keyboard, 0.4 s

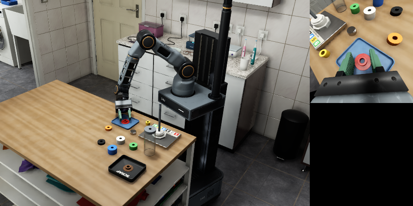R -144 969 1543, 18 50 -84, -98 1 -21, 42. Base. Camera 1001, 1 49 87, 100 -3 0

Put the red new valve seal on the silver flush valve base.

> d1 f1 s1 x25
